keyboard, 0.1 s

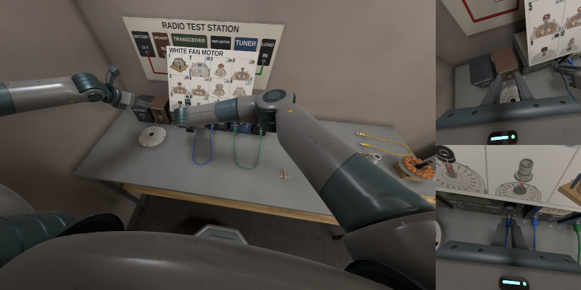R -112 612 569, 9 82 57, 99 0 -16, 15. L -357 464 583, 21 75 63, 95 0 -33, 37. Base. Camera 663, 0 81 59, 100 0 0

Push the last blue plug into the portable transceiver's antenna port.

R> w3 x15
